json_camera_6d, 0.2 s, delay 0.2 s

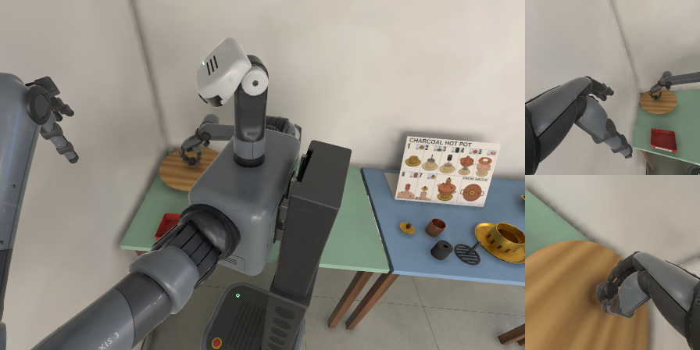R -338 -76 1271, -4 73 68, -100 -6 1, 38, tips 16 19 123, 26 74 124, 6 73 124, -13 41 60. L -368 -78 493, 7 48 87, 49 75 -45, 96, tips 17 13 122, 29 -106 123, 6 -107 125, -18 -107 121. Base. Camera 1678, 5 -73 -68
{"right": {"position": [-0.338, -0.076, 1.271], "rotation": [-0.053, 0.678, -0.733, -0.998, -0.062, 0.015], "gripper": 0.038, "thumb": [0.016, 0.019, 0.123], "index": [0.026, 0.074, 0.124], "middle": [0.006, 0.073, 0.124], "ring": [-0.013, 0.041, 0.060]}, "left": {"position": [-0.368, -0.078, 0.493], "rotation": [0.868, -0.459, 0.188, 0.491, 0.745, -0.451], "gripper": 0.096, "thumb": [0.017, 0.013, 0.122], "index": [0.029, -0.106, 0.123], "middle": [0.006, -0.107, 0.125], "ring": [-0.018, -0.107, 0.121]}, "base": [0.000, 0.000, 0.000]}

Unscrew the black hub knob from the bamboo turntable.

{"right": {"position": [-0.339, -0.076, 1.270], "rotation": [-0.801, 0.384, -0.460, -0.597, -0.569, 0.566], "gripper": 0.039, "thumb": [0.016, 0.018, 0.123], "index": [0.026, 0.073, 0.124], "middle": [0.006, 0.074, 0.124], "ring": [-0.013, 0.040, 0.066]}, "left": {"position": [-0.369, -0.078, 0.493], "rotation": [0.868, -0.459, 0.188, 0.492, 0.745, -0.451], "gripper": 0.096, "thumb": [0.017, 0.013, 0.122], "index": [0.029, -0.106, 0.123], "middle": [0.006, -0.107, 0.125], "ring": [-0.018, -0.107, 0.121]}, "base": [0.000, 0.000, 0.000]}
